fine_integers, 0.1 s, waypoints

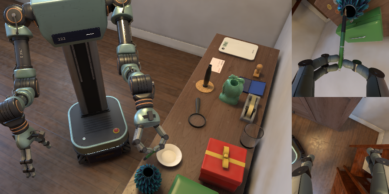R 644 -242 92, 34 15 -93, 88 -40 26, 126, tips 0 -75 146, 12 74 147, -12 74 147. L 836 154 248, 87 -9 -48, -2 97 -23, 7, tips 0 13 130, 12 -10 131, -12 -11 130. Camera 1225 7 964, -65 20 -73, 30 95 0
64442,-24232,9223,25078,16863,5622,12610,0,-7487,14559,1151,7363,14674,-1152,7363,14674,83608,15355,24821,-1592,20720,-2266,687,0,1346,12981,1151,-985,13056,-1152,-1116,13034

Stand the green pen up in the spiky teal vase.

64417,-24170,9289,25071,16861,5631,12610,0,-7487,14559,1152,7360,14675,-1151,7360,14675,84481,14477,24235,-358,20120,-1690,0,0,1016,12820,1152,-666,12891,-1151,-883,12936
